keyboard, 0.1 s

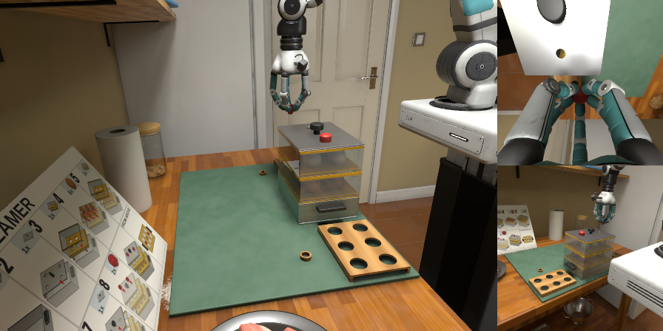R 110 196 909, -1 100 1, -71 -1 70, 21, tips 0 -18 145, 17 -5 146, 11 15 146, -11 15 146, -18 -6 146. Base. Camera 459, -2 38 92, 100 4 0

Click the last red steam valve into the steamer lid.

> d13 f1 s15 x1
